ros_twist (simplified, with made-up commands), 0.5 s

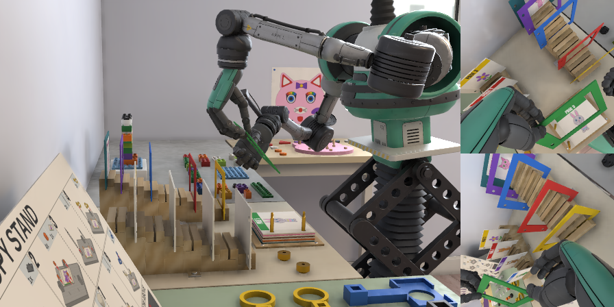R 402 66 178, 13 99 3, 68 -7 -73, 15, tips 15 32 124, 21 62 126, 4 62 125, -13 63 122, -28 64 110. L 447 227 242, -57 -4 -82, -82 11 57, 0, tips 15 -40 124, 21 -53 125, 4 -52 125, -12 -51 122, -28 -50 109. Base. Camera 664 1334 391, -17 -97 -17, -99 17 1

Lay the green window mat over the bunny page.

right_twist: {linear: {x: 0.020, y: 0.016, z: 0.042}, angular: {x: 0.09, y: -0.22, z: 0.05}}
right_gripper: {position: 0.015}
right_thumb: {thumb_x: 0.000, thumb_y: 0.000, thumb_z: 0.000}
right_index: {index_x: 0.000, index_y: 0.000, index_z: 0.000}
right_middle: {middle_x: 0.000, middle_y: 0.000, middle_z: 0.000}
right_ring: {ring_x: 0.000, ring_y: 0.000, ring_z: 0.000}
right_little: {little_x: 0.000, little_y: 0.000, little_z: 0.000}
left_twist: {linear: {x: 0.000, y: 0.000, z: 0.000}, angular: {x: 0.00, y: 0.00, z: 0.00}}
left_gripper: {position: 0.000}
left_thumb: {thumb_x: 0.000, thumb_y: 0.000, thumb_z: 0.000}
left_index: {index_x: 0.000, index_y: 0.000, index_z: 0.000}
left_middle: {middle_x: 0.000, middle_y: 0.000, middle_z: 0.000}
left_ring: {ring_x: 0.000, ring_y: 0.000, ring_z: 0.000}
left_little: {little_x: 0.000, little_y: 0.000, little_z: 0.000}
cmd_vel: {linear: {x: 0.000, y: 0.000}, angular: {z: 0.000}}
